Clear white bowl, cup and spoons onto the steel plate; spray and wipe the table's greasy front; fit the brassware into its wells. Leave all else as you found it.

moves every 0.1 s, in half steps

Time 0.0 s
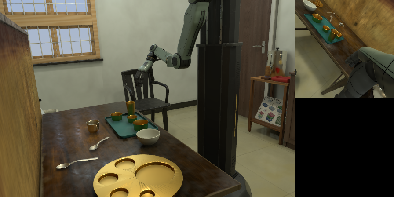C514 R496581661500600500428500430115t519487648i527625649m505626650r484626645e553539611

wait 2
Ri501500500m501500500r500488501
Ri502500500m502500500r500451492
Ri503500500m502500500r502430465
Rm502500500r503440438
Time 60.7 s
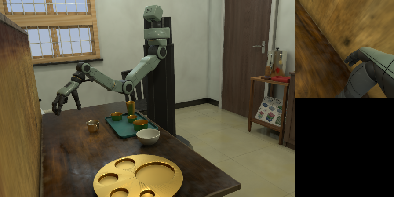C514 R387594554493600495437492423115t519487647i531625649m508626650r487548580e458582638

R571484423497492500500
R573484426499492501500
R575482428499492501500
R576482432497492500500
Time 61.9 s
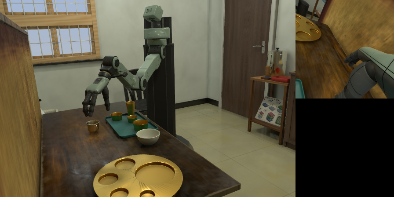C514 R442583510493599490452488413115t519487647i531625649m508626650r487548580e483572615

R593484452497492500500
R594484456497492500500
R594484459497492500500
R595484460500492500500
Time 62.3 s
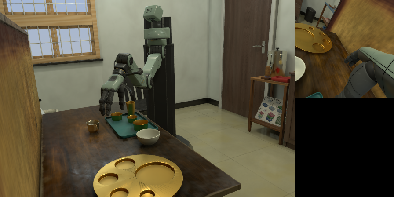C514 R463580501494599489458487410115t519487647i531625649m508626650r487548580e493569610

R597484462500492500500
R598482466497492500500
R597488468497492500500
R588498470497492500500
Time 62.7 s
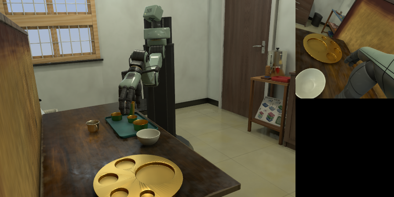C514 R485577493495599487463486408115t519487647i531625649m508626650r487548580e504564605

R572514477499494499500
R547540485500496500500
R521560493
R507556499
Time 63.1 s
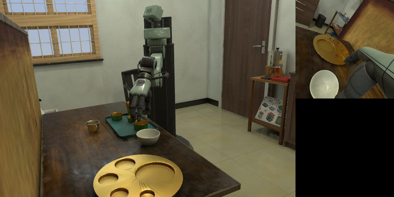C514 R493586490495599488465486407115t519487647i531625649m508626650r487548580e510566606

R500538500499500499500
R500516500
R500504500
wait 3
R499500501
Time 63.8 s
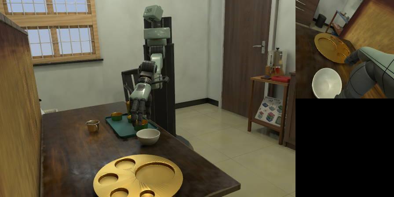C514 R493590490495599487465486407115t519487647i531625649m508626650r487548580e510569607

hold
hold
R506508497
R511516495
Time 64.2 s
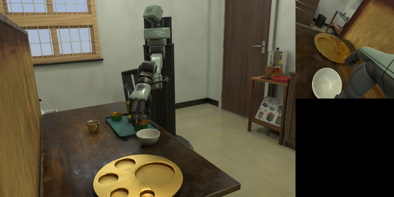C514 R494590490495599487465486407115t519487647i531625649m508626650r487548580e510569607

R517528492
R520538489
R517542489
R510540493
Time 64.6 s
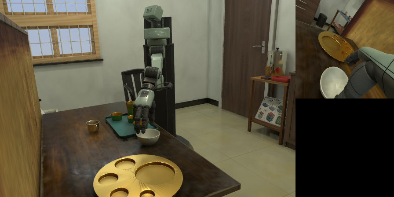C514 R497598488495599487465486407115t519487647i531625649m508626650r487548580e512570607

R504540499
R503538500
R500534500
R500526500
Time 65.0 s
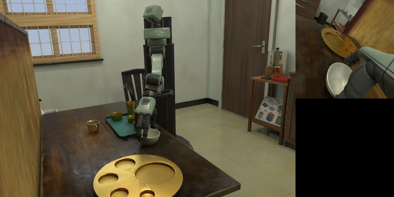C514 R498607487495599487465486407115t519487647i531625649m508626650r487548580e513573608

R500514500
R500504500
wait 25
Rt500506501i500495501m500498500
Rt500510501i500491501m500494500
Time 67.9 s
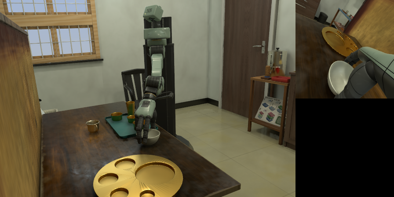C514 R498609487495599487465486407115t519488648i531624649m508625650r487548580e513574609

Rt500512501i500489501m500491500
Rm500490500
Rt500498500i500502500m500489500
Rm500489500
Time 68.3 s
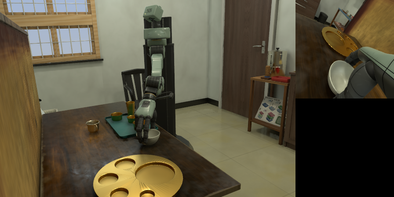C514 R498609487495599487465486407101t519496648i531617650m508614650r487548580e513574609

Rt500503500i499498500m500501500
Rt500513501i499494500m500501500r500500499
Rt500518502i500492501m500499500r500500496
Rt500516502i500492502m500494500
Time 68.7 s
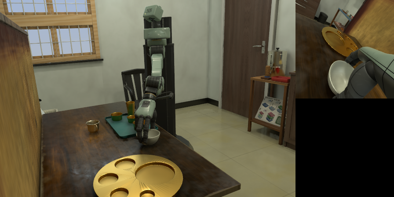C514 R498609487495599487465486407096t519500649i531617649m508614650r487548578e513574609

Rt500512501i500491502m500493500r500500496
Rm500492500r500500497
R500496500r500500497
R500486500i499490501m500493500r500500497
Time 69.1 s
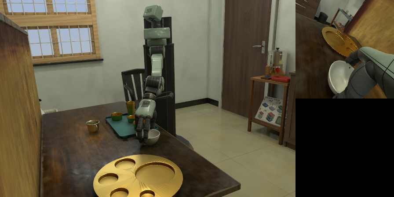C514 R498608487495599487465486407095t519501649i531617650m508613650r487548574e513574609

R500474500t501511501r500501497
R501462501
R501448501i499492501r500501497
R500428500
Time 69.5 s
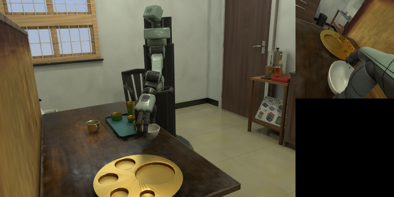C514 R498600487495599487465486407094t519501648i531616650m508612650r487549570e513571607

R494412503
R477408511500504500500m500494500r499501498
R456420521500508500500
R433450531501510499500
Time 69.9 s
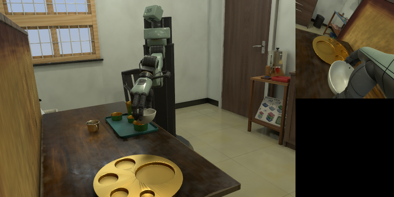C514 R493581490495599486463485408094t519501648i531616650m508612650r486550568e510565605

R414478541503514500500
R406498547501516501500
R404506548500516500500
R404510551500516500500
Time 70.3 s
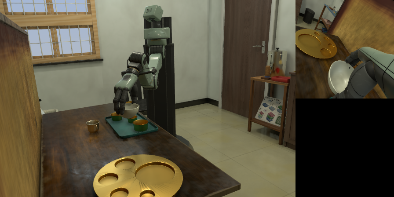C514 R473579500493599487452486413094t519501648i531616650m508612650r486551567e501570608

R406510552501516501500
R409508555503516500500
R413508557501516499500
R413508559500516500500
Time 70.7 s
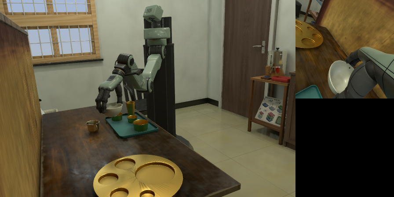C514 R453581512492599488442486420094t519501648i531616650m508612650r486551567e492576614

R414508561501518501500
R416508562503518500500
R417508564501518501500
R418508568501518501500
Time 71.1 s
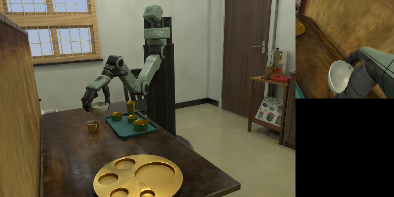C514 R433583526490599489432486428094t519501648i531616650m508612650r486551567e484582620

R420508569501516499500
R421508568500516500500
R422510572501518501500
R424508574501518501500
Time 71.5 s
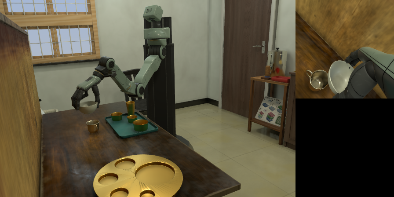C514 R416585542489599491423486438094t519501648i531616650m508612650r486551567e476586627

R425508575500518500500
R428508575501518499500
R428508575503518500500
R429508577501518501500
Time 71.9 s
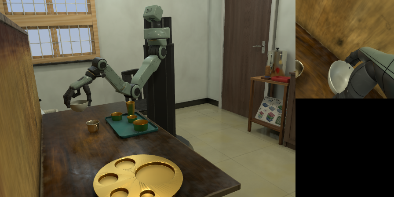C514 R399587559488599493415486449094t519501648i531616650m508612650r486551567e469589635

R432508580500518500500
R432508582500518500500
R434508581501518501500
R435508582501520501500
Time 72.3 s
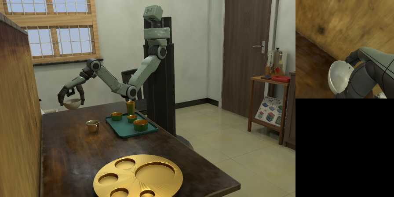C514 R383589577487599494409486461094t519501648i531616650m508612650r486551567e463592643

R435508582501520501500
R436508584500518500500
R438508585500518500500
R442508587501518501500
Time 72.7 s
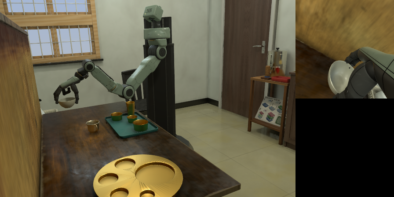C514 R369591596487599496404486475094t519501648i531616650m508612650r486551567e457593651

R442508587501518501500
R443508588500518500500
R445508590500518500500
R446508591501520501500
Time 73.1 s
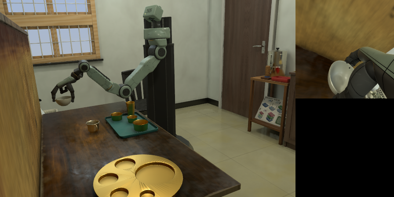C514 R356593616486599498402486489094t519501648i531616650m508612650r486551567e451594660

R448508590501520501500
R449508591500518500500
R450508593500518500500
R452508594501518501500
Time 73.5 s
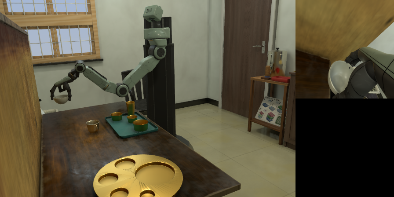C514 R344595636487599500401487503094t519501648i531616650m508612650r486551567e446593668

R455506594501518501500
R457506594500518500500
R457508597500518500500
R460508597501518501500
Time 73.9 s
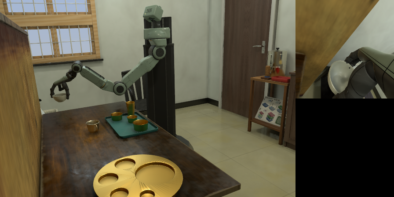C514 R334597658487599502402487517094t519501648i531616650m508612650r486551567e441591677

R464508598501518501500
R466506600501516501500
R466506600501516501500
R470506601501518501500
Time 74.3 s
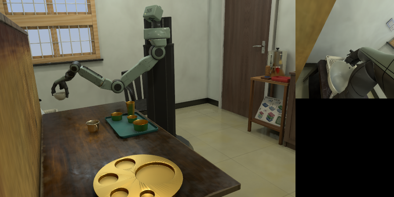C514 R326599680487599504405487529094t519501648i531616650m508612650r486551567e437589686

R473508601501518501500
R477508603500516500500
R479510601500516500500
R480526597501516501500
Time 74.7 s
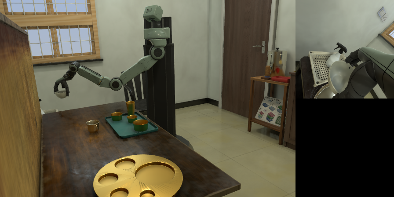C514 R321601703488599505410487541094t519501648i531616650m508612650r486551567e434585696

R482546587501514501500
R488570565501512501500
R492588544500508503500
R497602520
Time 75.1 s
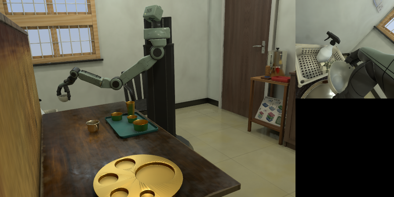C514 R317616719488599507414487549094t519501648i531616650m508612650r486551567e435587702

R500606506
R501604499
R503600497t499511501i499491501m501494499r500501500
R501588496
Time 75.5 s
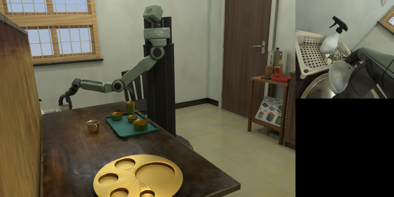C514 R317639720488599507414486549094t519501648i531616650m508612650r486551567e438591702

R501576496
R500570497
R501564499
R501550499
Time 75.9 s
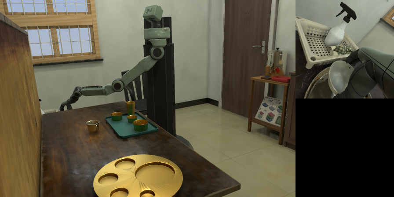C514 R317655720488599507414486549094t518500648i531615650m508612649r486552567e438590702

R500536497t501512502
R500526497
R501522499
R500512500
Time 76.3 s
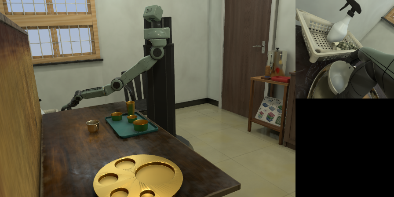C514 R317662719488599507414486549095t518499649i531615650m508613649r486552567e436588702

hold
hold
Rt501509501i499494501m500496500
Rt500503500i500498500m500499500
Rt500499500i500501500m500501500
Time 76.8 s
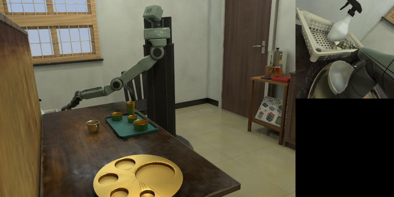C514 R317663719488599507414486549097t518499648i531616649m508613650r486552567e436588702

hold
Rt500499500i500501500m500501500
Rm500501500
Rt500497500i500503500m500504500
Rt501495500i499502501m500509500r500498504
Rt501491499i499508499m500510500r501497507
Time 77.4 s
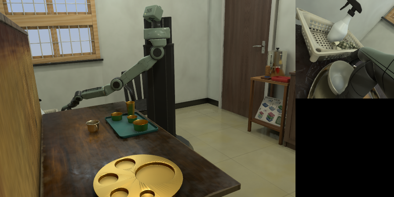C514 R317663719488599507414486549106t518494648i531620649m508619650r486551568e436588702

Rt501492499i500505500r501497508
Rt501496499i500503500r500499507
Rr500500505
hold
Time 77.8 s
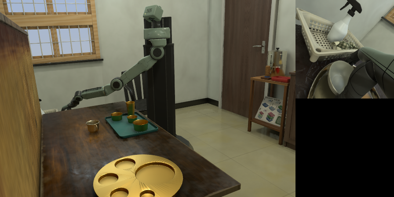C514 R317663719488599507414486549115t519487647i531625649m508625650r486548578e436588702

Rr500500502
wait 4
R500498500
R500488500
R500474500
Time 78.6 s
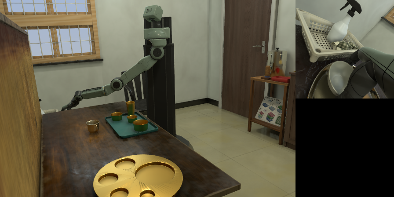C514 R317662719488599507414486549115t520487647i531624650m508625650r486548579e436588702

R501456501
R503446500
R500440500
R500444500
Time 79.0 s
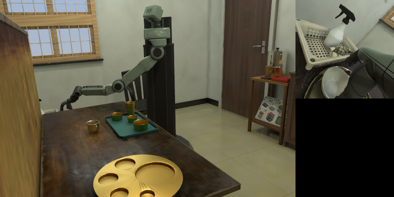C514 R317650719487599507414486549115t520487647i531624650m508625650r486548579e439592702

R500458500
R500474500
hold
R500496500
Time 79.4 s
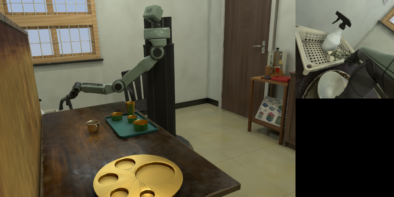C514 R317644720488599507414486549115t520487647i531624650m508625650r486548579e439592702

hold
hold
hold
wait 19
R500484500t500507501i500499500m500498500
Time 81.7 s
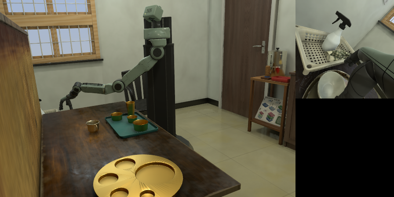C514 R317643720488599507414486549115t520488647i531624650m508625650r486548579e439592702

R500466500t500511501i500495500m500494500
R500444500t500510501i500493500m500491500
R501424499t500508501i500493499m500490500
R500408489t500506500i500494498m500490500
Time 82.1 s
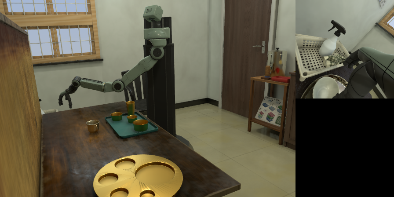C514 R317629719487599507414485549095t520500649i530613650m508615650r486548579e438591702

R502404473t500505500i501498499m500494500
R502416448500496497500i501498500m500495500
R501434424500492497500t500503500i500498500m500499500
R503458408501492499500t499500500i500497500m500498500
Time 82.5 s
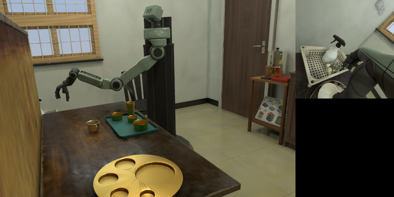C514 R318612706487599507412486546086t520504648i531610650m508610650r486548579e435587697

R504476398500492500500m500499500
R507484395499492499500t500499500
R510484395499492499500
R514486397499492499500
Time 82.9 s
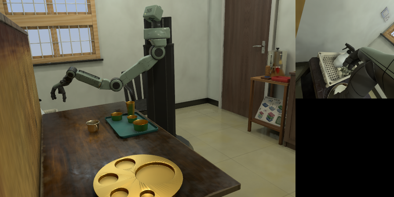C514 R320609683487599505410486541086t519504648i531609650m508609650r486548579e436586687

R517486397500492500500
R520486397500492500500
R523486397499490499500
R524486399499490499500
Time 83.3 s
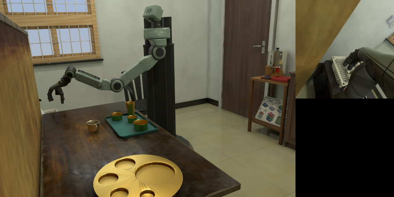C514 R325606660488599504407487535086t519504648i531609650m508609650r486548579e437585676

R526484400500492500500
R531484400500492500500
R535486402499492499500
R537486403499492499500
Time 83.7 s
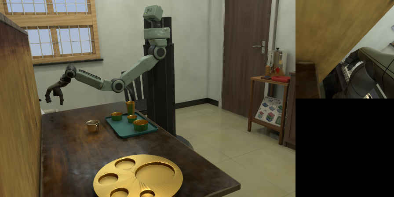C514 R332602638487599504405487529086t519504648i531609650m508609650r486548579e440584665

R540486406500490497500
R543486406500490497500
R545486406500492500500
R550486407500492500500
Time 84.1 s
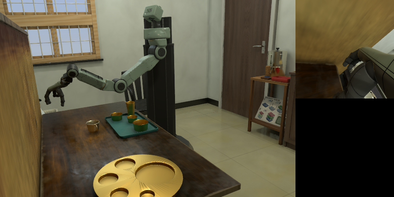C514 R342600616488599503403487522086t519503648i531609650m508609650r486548579e445582655

R551484409499492499500
R554484412499492499500
R555486413500490500500
R558486413500490500500
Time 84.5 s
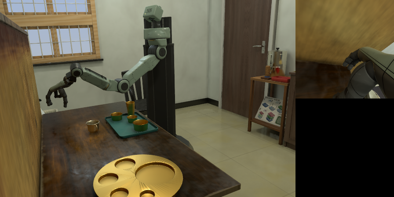C514 R354596597488599502402487516086t519504648i531609650m508609650r486548579e450581645

R561486416499492499500
R564486419499492499500
R565484420501490499500
R569484422501490499500
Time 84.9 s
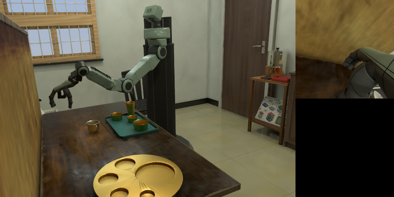C514 R368593578488599501401488509086t519504648i531609650m508609650r486548579e457579636

R571484423499492499500
R573486426499492499500
R576486429500492500500
R577486431500492500500
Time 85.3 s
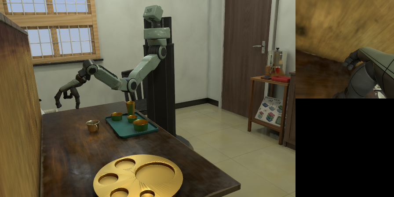C514 R385590562488599500401488503086t519504648i531609650m508609650r486548579e465577628

R580484433500490497500
R582484435500490497500
R583486439500492500500
R586486442500492500500
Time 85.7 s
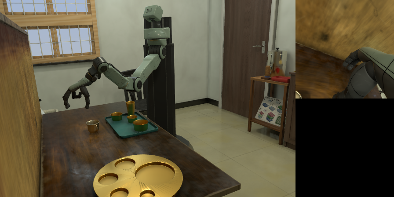C514 R403586548488599500401488496086t519503648i531609650m508609650r486548579e475575620

R586486442500490497500
R583486448500490497500
R577488453500492500500
R560504464500494500500
